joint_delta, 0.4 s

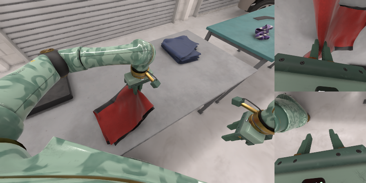R joints 46 76 -56 132 103 -97 23, 336 -311 931, 4 8 -100, 86 -51 -1, 50. L joints 77 26 -79 105 119 -125 -15, 425 94 958, -3 7 -100, -69 72 7, 10. Torso joints 352. Base. Head 14 54. Camera 132 18 1378, 57 14 -81, 25 -97 0

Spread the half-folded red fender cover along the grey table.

R501501501501502499501500 L568555507589584477555495 T499
